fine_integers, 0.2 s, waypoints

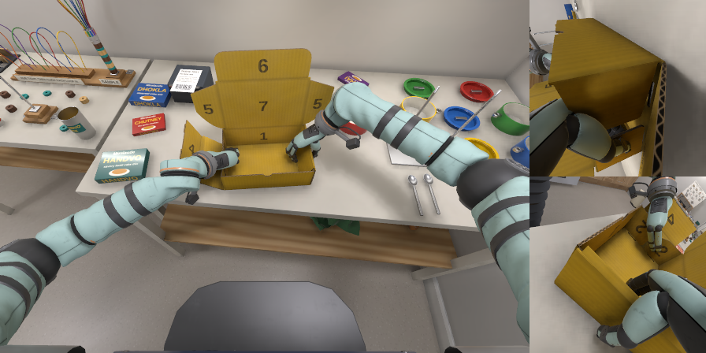R 513 -111 24, 0 -11 -99, -2 99 -11, 33, tips 13 18 104, 18 63 105, 4 65 106. L 519 110 32, 77 19 -61, -23 97 1, 0, tips 10 -32 104, 18 -41 105, 4 -42 104. Base. Head 0 52. Camera 123 0 551, 53 0 -85, 0 -100 0
51290,-11109,2380,-368,31339,-1730,3319,1270,1835,10424,1773,6330,10544,362,6498,10561,51926,11018,3203,-2509,22206,1363,0,977,-3191,10387,1787,-4070,10482,384,-4239,10438,0,0,0,12,9061

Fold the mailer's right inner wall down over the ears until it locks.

51312,-11134,2376,-358,31342,-1736,3014,1274,2207,10425,1774,6499,10528,363,6471,10563,51940,11006,3041,-2492,22168,1387,0,1562,-6191,8785,1491,-2226,9438,468,-3305,9905,-2,-11,-2,7,9062
